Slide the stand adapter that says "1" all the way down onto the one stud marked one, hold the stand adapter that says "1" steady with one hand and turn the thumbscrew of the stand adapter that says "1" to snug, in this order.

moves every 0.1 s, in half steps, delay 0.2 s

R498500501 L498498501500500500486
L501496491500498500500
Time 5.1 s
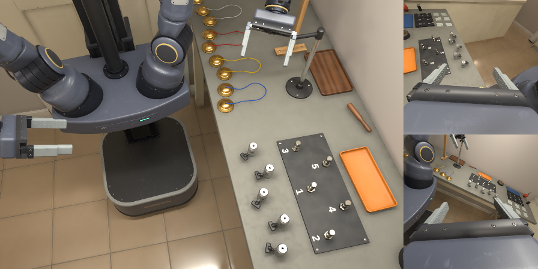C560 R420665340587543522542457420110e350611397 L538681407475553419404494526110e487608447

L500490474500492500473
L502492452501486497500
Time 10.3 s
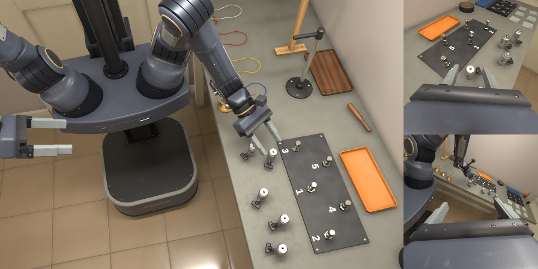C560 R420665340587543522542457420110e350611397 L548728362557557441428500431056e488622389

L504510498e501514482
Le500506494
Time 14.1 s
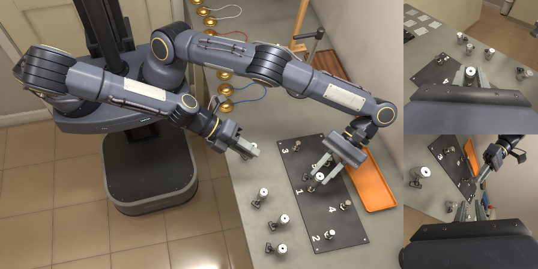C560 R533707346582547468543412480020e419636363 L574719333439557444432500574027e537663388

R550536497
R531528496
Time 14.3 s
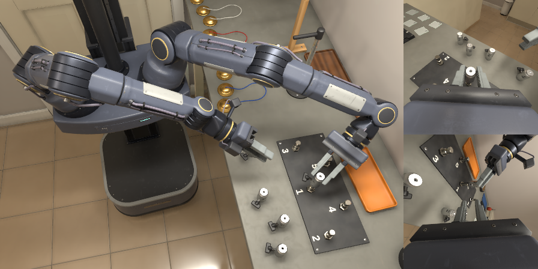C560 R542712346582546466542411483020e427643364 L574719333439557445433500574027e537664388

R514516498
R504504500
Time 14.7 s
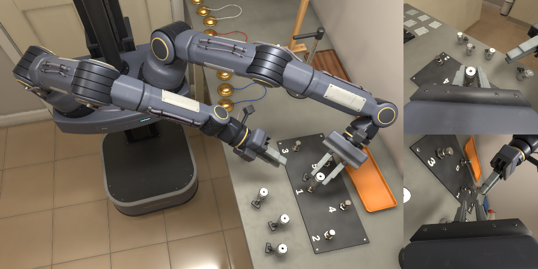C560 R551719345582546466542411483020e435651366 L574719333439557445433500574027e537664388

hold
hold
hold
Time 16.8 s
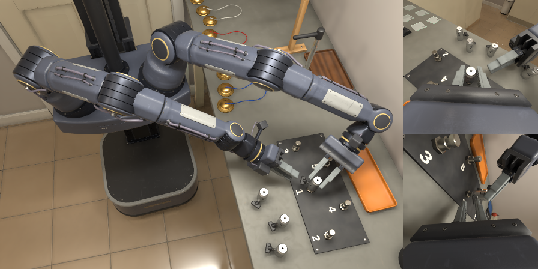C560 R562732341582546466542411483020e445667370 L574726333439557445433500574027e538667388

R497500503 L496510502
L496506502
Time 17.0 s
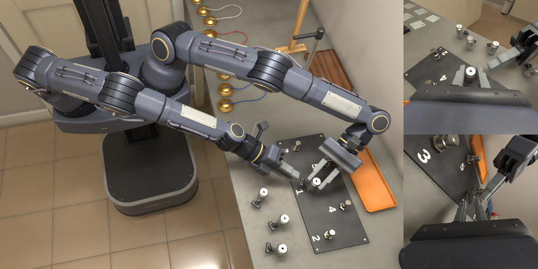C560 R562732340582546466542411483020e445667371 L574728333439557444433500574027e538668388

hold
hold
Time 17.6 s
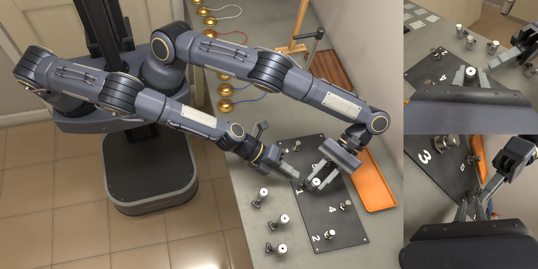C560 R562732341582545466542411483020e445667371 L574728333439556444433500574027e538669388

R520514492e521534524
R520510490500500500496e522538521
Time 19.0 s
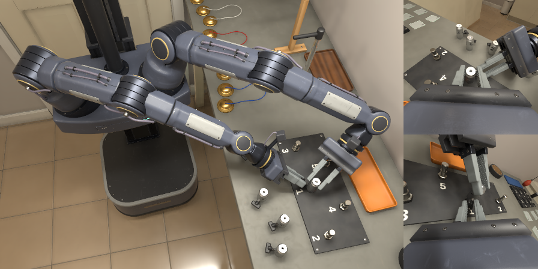C560 R569736338582546466492451413016e451677376 L574728333439556444433500574027e538669388

R496498502581546467500
R497498503581544467500
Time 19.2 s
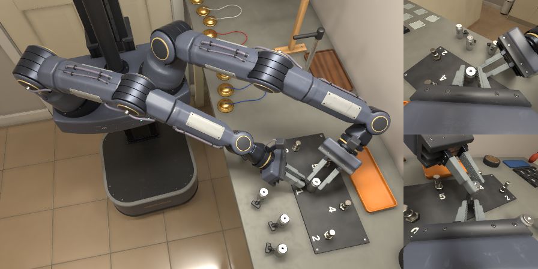C560 R568736338582546466472481406016e451677377 L574728333439556444433500574027e538669388

R496500500581544467500
R496500502580544468500
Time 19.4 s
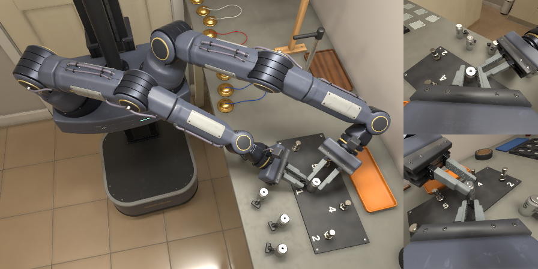C560 R569736338582545466455514412016e452676379 L574728333439556444433500574027e538669388

R494498502581546467500
R494498502581546467500
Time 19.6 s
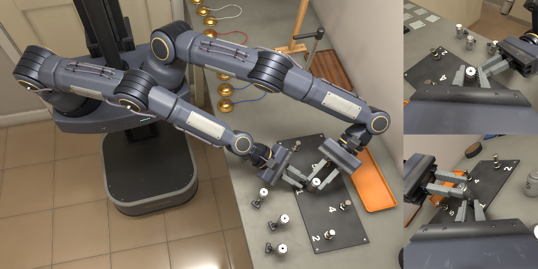C560 R568736338582545466446546429016e452676380 L574728333439556444433500574027e538669388

R496498502580544468500
R497498503576542469500
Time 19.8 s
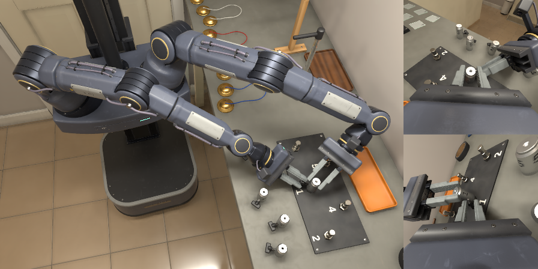C560 R568736338582545466443571457016e453676381 L574728333439556444433500574027e538669388

R497498503565536474500
R497498503550528480504
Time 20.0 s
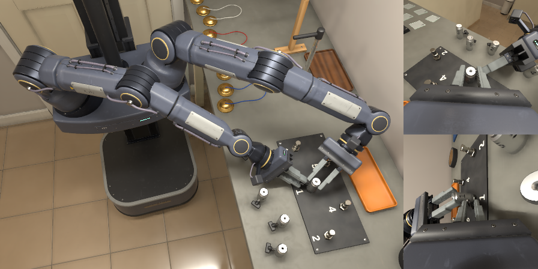C560 R568736338582545466449585491016e453676382 L574728333439556444433500574027e538669388

R494496502528516489500
R491494506
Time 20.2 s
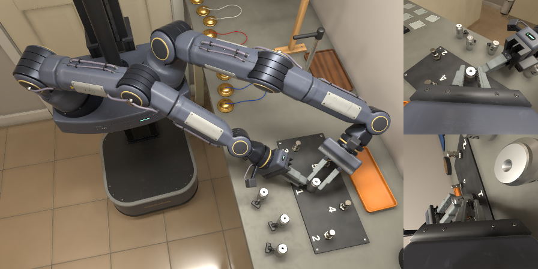C560 R568736338582545466459589520016e453676383 L574728333439557444433500574027e538669388

R486490508
R480488508
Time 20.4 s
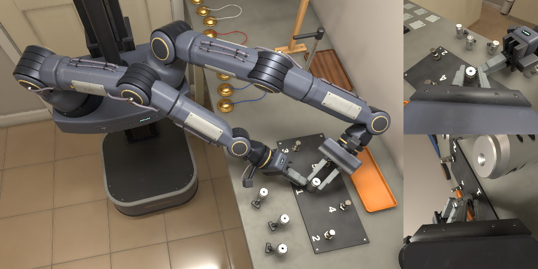C560 R568736338582546465465588533016e453675384 L574728333439556444433500574027e538669388

R483490505
hold
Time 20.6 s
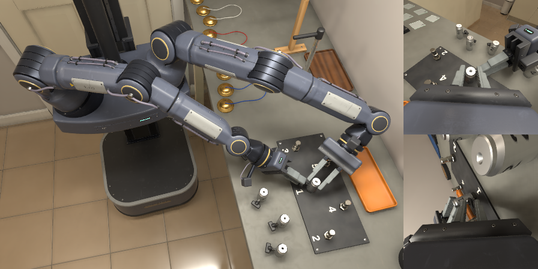C560 R567735339582545465465588533020e454673386 L574728333439556444433500574027e538669388

hold
hold
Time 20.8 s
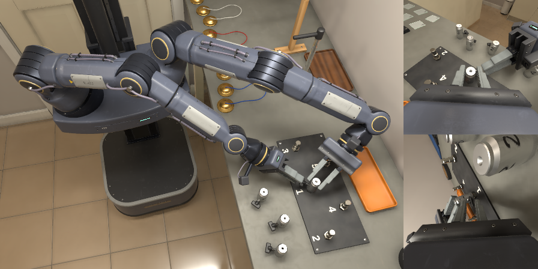C560 R565734339582545465465588533020e454670388 L574728333439556444433500574027e538669388

hold
R498498501481488512500
R498498501460474525500
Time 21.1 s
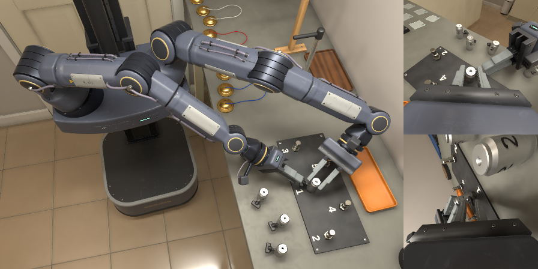C560 R565734339582546465465588533020e454670388 L574728333439556444433500574027e538669388

R497496499437462532500
R496496502419452535500
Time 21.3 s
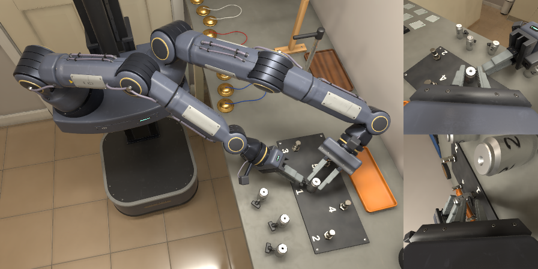C560 R565734339582547466461588527020e453670386 L574728333439556444433500574027e538669388

R497498503415448535500
R497500503413446536500
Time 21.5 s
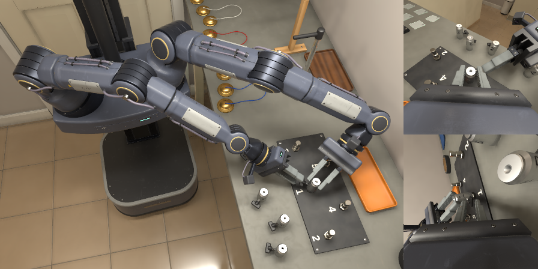C560 R565734339580549466448585501020e452670382 L574728333439556444433500574027e538669388

R496498502411446536500
R496498502413446536500
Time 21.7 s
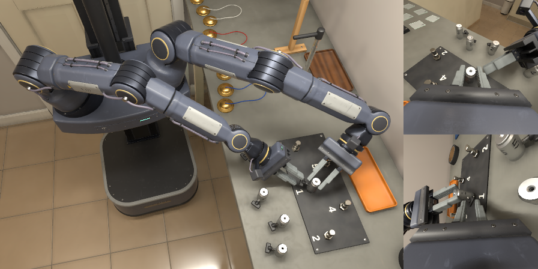C560 R565734339580549466441572464020e451670381 L574728333439556444433500574027e538669388

R496498502415448535500
R498498501413446536500
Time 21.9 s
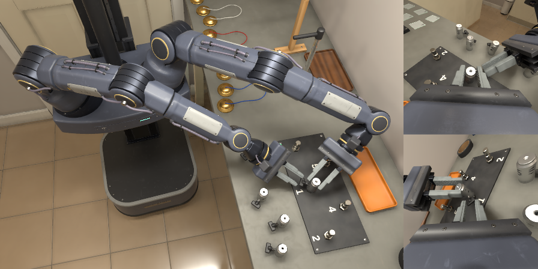C560 R565734339580549466443546431020e450670379 L574728333439556444433500574027e538669388

R497500503413446536500
R496500502411446536500
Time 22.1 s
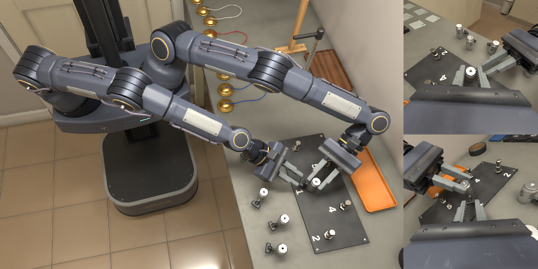C560 R565734339580549466455513412020e449670376 L574728333439556444433500574027e538669388

R497498503413446536500
R496498502413446536500
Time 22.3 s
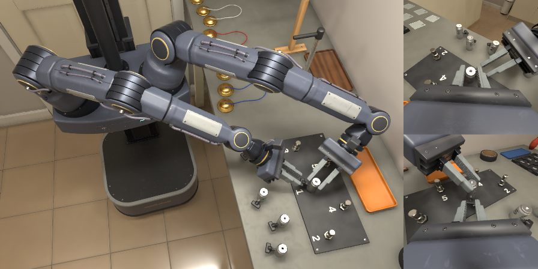C560 R565734339580549466475477406020e449671374 L574728333439556444433500574027e538669388

R496498502413444536500
R496500502415446535500
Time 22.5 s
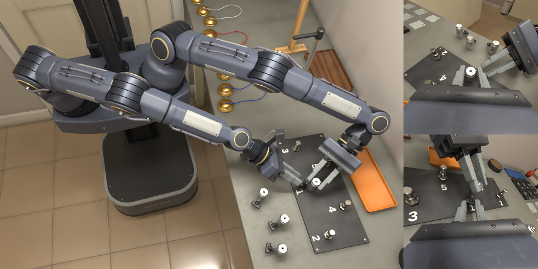C560 R565734339580549466498446416020e448672373 L574728333439556444433500574027e538669388

R496500502429458527500
R499500503446468522500
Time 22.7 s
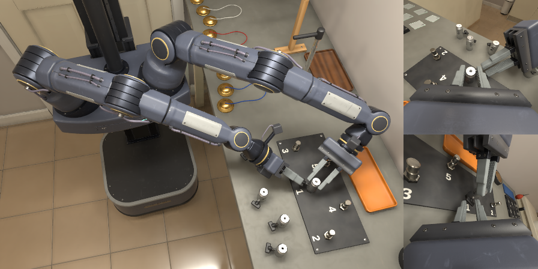C560 R565734339580550467523423440020e448672372 L574728333439556444433500574027e538669388

R507502501470482512500
R510508494491494504496
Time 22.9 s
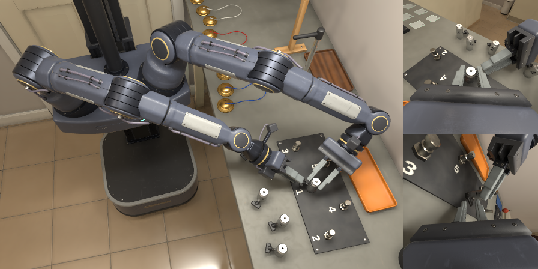C560 R565734339580549467540414468020e448672372 L574728333439556444433500574027e538669388

R511506495
R507504495502502499500
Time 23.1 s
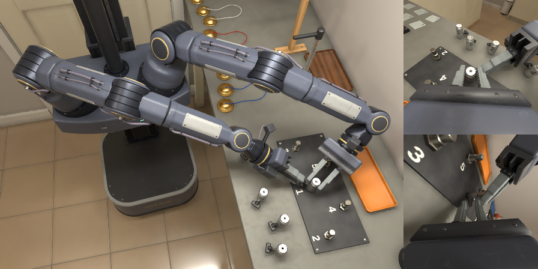C560 R566734339580550466546413483020e448674371 L574728333439556444433500574027e538669388

R502502499511506495500
R498500501521514489500
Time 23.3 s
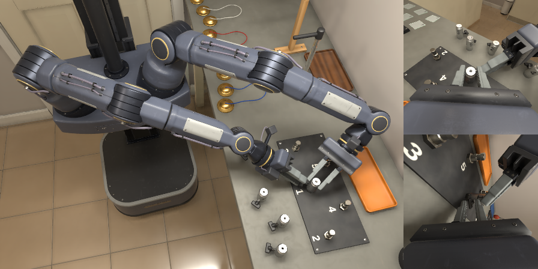C560 R568735338580550467547413483019e448678371 L574728333439556444433500574027e538669388

R496498502546528479500
R497498503569542472500
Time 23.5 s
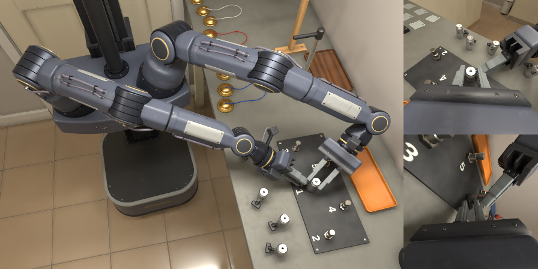C560 R568736338580550467545413479016e448680371 L574728333439556444433500574027e538669388

R496498502580548468500e506498509
R496496502581550467500
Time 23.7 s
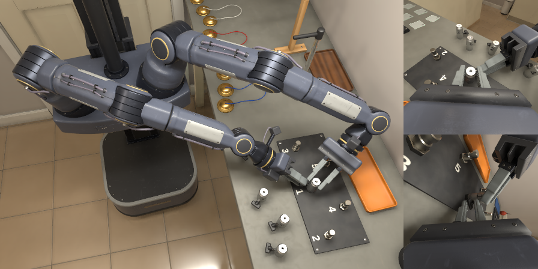C560 R568736338580549467536415462016e449680371 L574728333439556444433500574027e538669388

R496496502580550468500
R499496503580550468500
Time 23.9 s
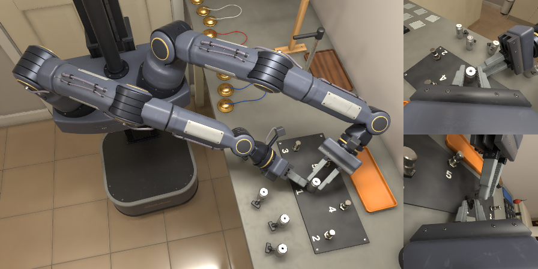C560 R568736338580549467517428433016e449679372 L574728333439556444433500574027e538669388

R499498503579550466500
R496498502581550465500
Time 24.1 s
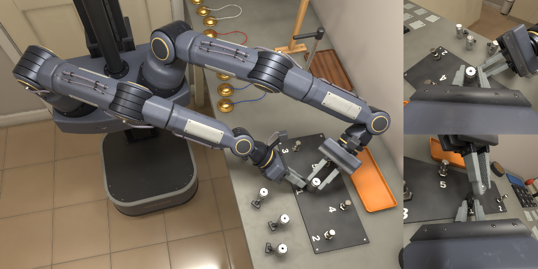C560 R568736338580550467495450413016e449679373 L574728333439556444433500574027e538669388

R496498500581550467500
R496498500580548468500
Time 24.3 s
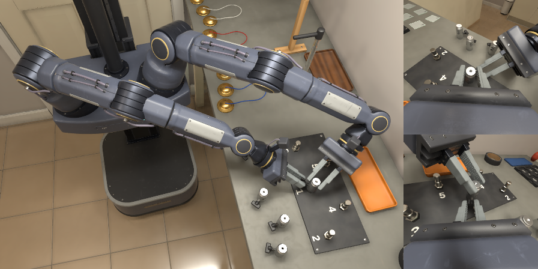C560 R569736338580549466473480406016e450678374 L574728333439556444433500574027e538669388

R496498502580548468500e509498516
R497498503581550467500
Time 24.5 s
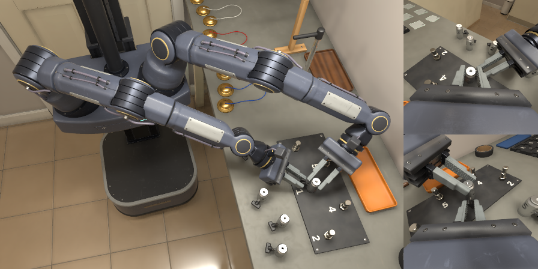C560 R568736338580549467455513412016e450678375 L574728333439556444433500574027e538669388

R498498501581550467500
R496498502580550468500
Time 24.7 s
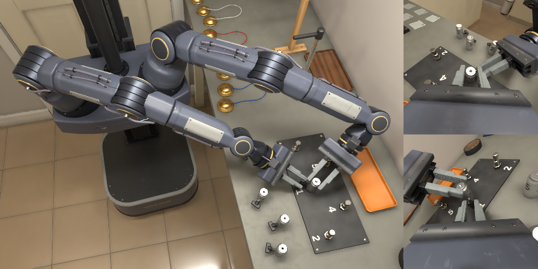C560 R568736338581549467444543429016e451677376 L574728333439556444433500574027e538669388

R496498502580550468500
R497498503576548469500
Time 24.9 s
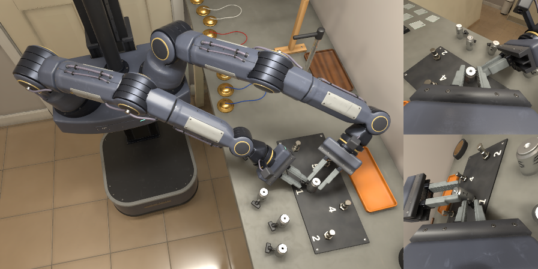C560 R568736338580549467441569458016e451677378 L574728333439556444433500574027e538669388

R497498503563538474500
R497498503548528480504e499504492
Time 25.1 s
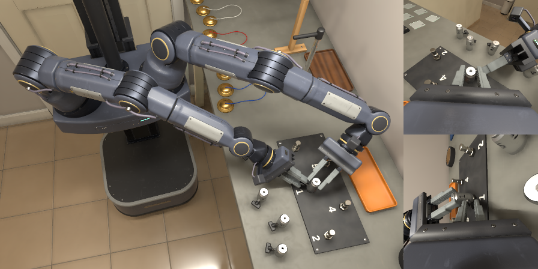C560 R568736337580549466446584493016e452677379 L574728333439556444433500574027e538669388

R494496502526516489500
R491494504507506497500
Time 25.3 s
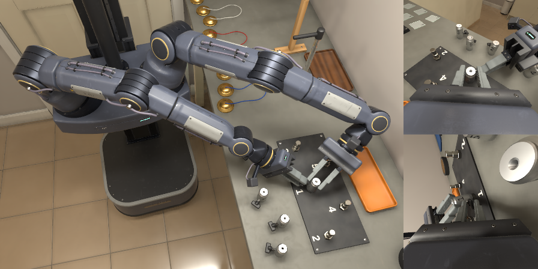C560 R568736338580549466455587521016e452676380 L574728333439556444433500574027e538669388

R486490508
R480488508
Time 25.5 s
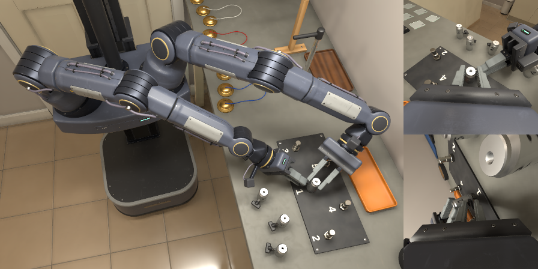C560 R568736338580549466461586534020e452676380 L574728333439556444433500574027e538669388

R483490505
hold
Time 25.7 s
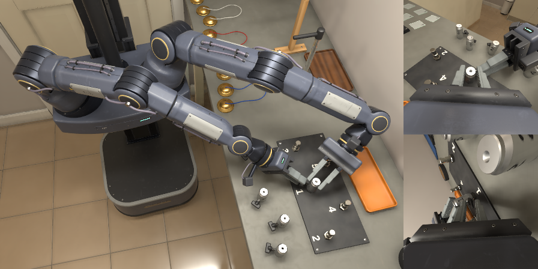C560 R567735338580549466462586535020e452673381 L574728333439556444433500574027e538669388

hold
hold
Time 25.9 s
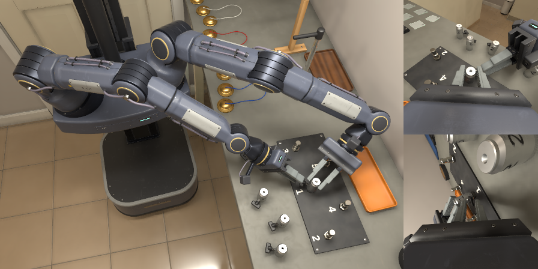C560 R565734339580549466462586535020e452670383 L574728333439556444433500574027e538669388

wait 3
R499498503481488508500
R499498503457474517500
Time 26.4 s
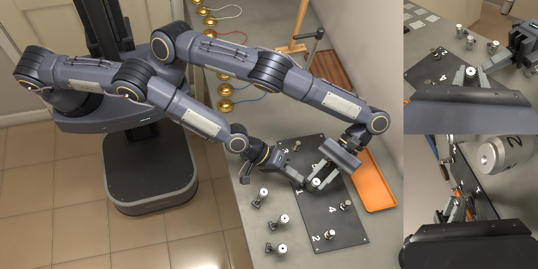C560 R565734339580550466462586534020e452670383 L574728333439556444433500574027e538669388

R498498501435460526500
R496498502420450532500
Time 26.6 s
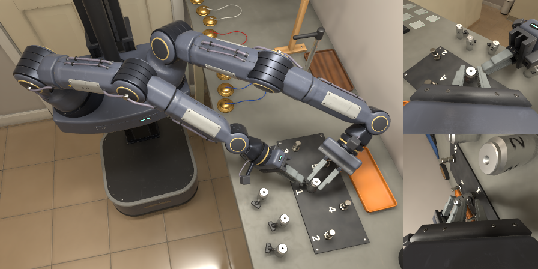C560 R565734339580550466458586528020e452670382 L574728333439556444433500574027e538669388

R496498502414448533500
R497498503414448533500
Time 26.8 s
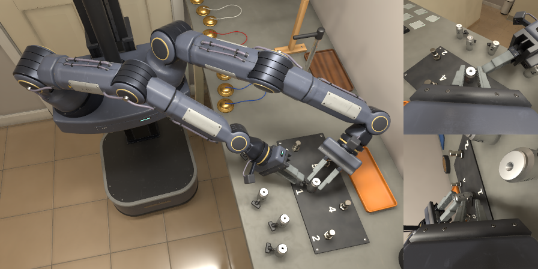C560 R565734339580550466448585501020e451670381 L574728333439556444433500574027e538669388

R497498503415448535500
R497498499413446536500
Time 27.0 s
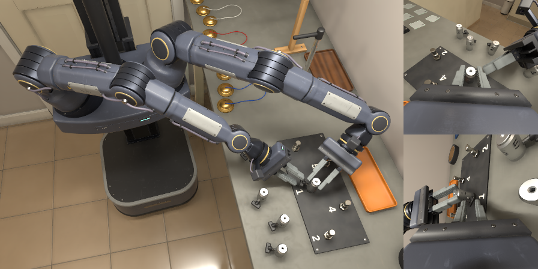C560 R565734339580549466441572464020e451670380 L574728333439556444433500574027e538669388

R496498500415448535500
R496498502413446536500
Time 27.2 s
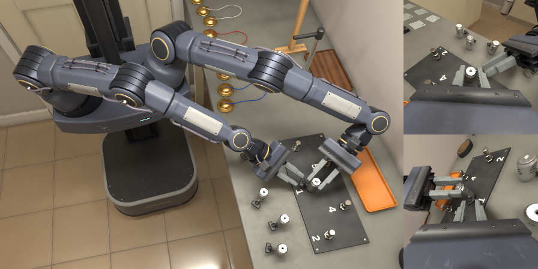C560 R565734339580549466443546432020e450670379 L574728333439556444433500574027e538669388

R497498503411446536500
R496500502411446536500
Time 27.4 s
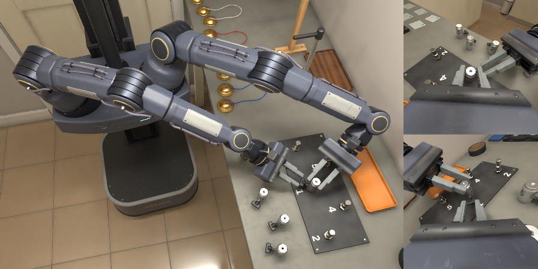C560 R565734339580549466454514412020e449671376 L574728333439556444433500574027e538669388

R497500503413446536500
R496498502415446535500
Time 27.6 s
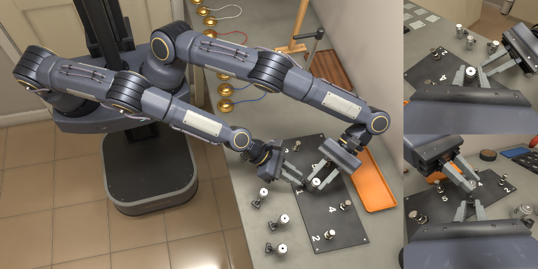C560 R565734339580549466473479406020e449671375 L574728333439556444433500574027e538669388

R496498502413446536500
R496498502415448535500
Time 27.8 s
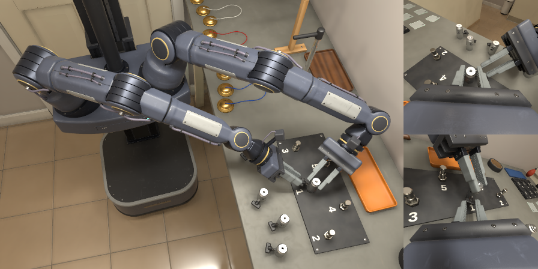C560 R565734339580549466497447415020e448672373 L574728333439556444433500574027e538669388

R496498502430456529500
R498498501448468521500
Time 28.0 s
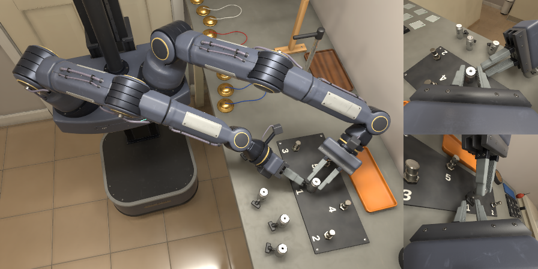C560 R565734339580549467522424439020e448672372 L574728333439556444433500574027e538669388

R506502500470482510500
R512508497490494502496
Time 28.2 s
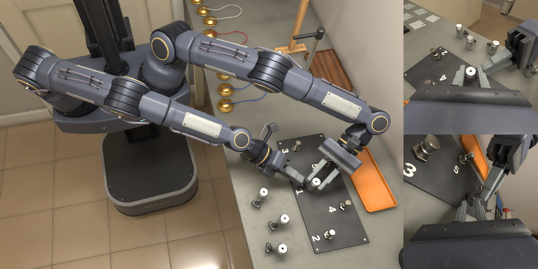C560 R565734339580550467539414467020e448673372 L574728333439556444433500574027e538669388

R511508495500500500500
R507504495
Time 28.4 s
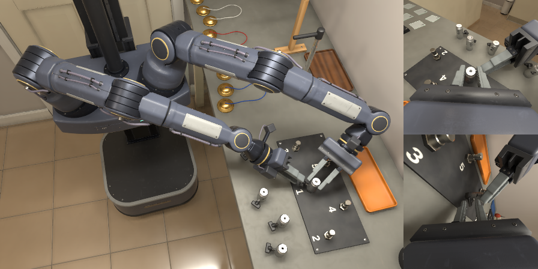C560 R566734339580549467546413481020e448675371 L574728333439556444433500574027e538669388

R501502497509506496500
R498500501524514490500
